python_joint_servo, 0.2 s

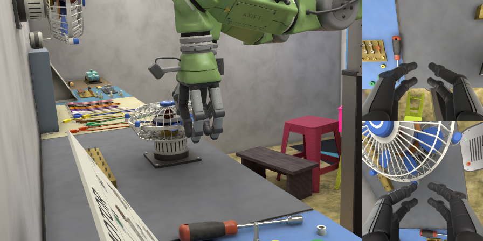R joints -34 -4 60 50 129 120 7, 510 42 144, 22 -6 -97, -94 27 -22, 21, tips 18 -18 146, 18 19 147, -18 18 146, -18 -18 146. L joints 6 6 63 35 133 131 -146, 569 253 159, 0 0 -100, -4 -100 0, 22, tips 19 19 146, 18 -19 147, -18 -19 146, -18 18 147. Torso joints 805. Base. Camera 836 970 355, -30 -93 -22, -95 32 -7
right.servo_j([-0.596, -0.066, 1.041, 0.879, 2.250, 2.102, 0.125])
right.gripper.move(0.021)
right.move_thumb(0.018, -0.018, 0.146)
right.move_index(0.018, 0.019, 0.147)
right.move_middle(-0.018, 0.018, 0.146)
right.move_ring(-0.018, -0.018, 0.146)
left.servo_j([0.113, 0.100, 1.092, 0.617, 2.314, 2.282, -2.548])
left.gripper.move(0.022)
left.move_thumb(0.019, 0.019, 0.146)
left.move_index(0.018, -0.019, 0.147)
left.move_middle(-0.018, -0.019, 0.146)
left.move_ring(-0.018, 0.018, 0.147)
torso.move(0.805)
base.move(0.000, 0.000, 0.000)

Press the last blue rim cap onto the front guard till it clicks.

right.servo_j([-0.598, -0.067, 1.043, 0.880, 2.246, 2.105, 0.125])
right.move_ring(-0.018, -0.019, 0.146)
left.servo_j([0.113, 0.099, 1.094, 0.618, 2.314, 2.283, -2.548])
left.gripper.move(0.021)
